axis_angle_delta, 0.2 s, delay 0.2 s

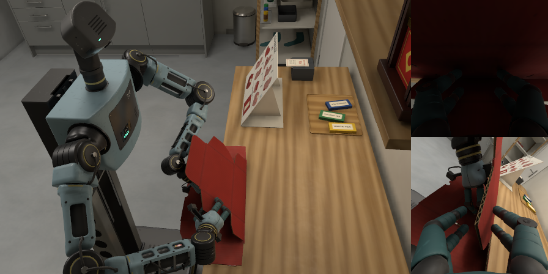R 392 -124 96, -4 90 -44, 77 30 56, 42, tips 19 -28 131, 19 30 132, -19 29 131, -19 -28 131. L 406 -2 30, 76 2 -65, -2 100 0, 58, tips 19 37 131, 19 -38 131, -19 -36 131, -19 37 131. Base. Camera 549 -808 1033, -17 73 -66, 98 16 -8

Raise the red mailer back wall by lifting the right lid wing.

right position: 3.5 0.5 2.4; rotation: -0.05 0.91 -0.41 17.2; gripper: 3.9; thumb: 0.0 0.1 0.0; index: 0.0 -0.3 0.0; middle: 0.0 -0.2 -0.1; ring: 0.0 -0.1 0.0
left position: 0.1 0.0 -0.7; rotation: -0.11 0.92 -0.37 0.4; gripper: 4.4; thumb: 0.1 -0.6 0.1; index: 0.0 0.0 0.1; middle: 0.0 0.0 0.0; ring: 0.0 0.0 0.0
base: 0.0 0.0 0.0
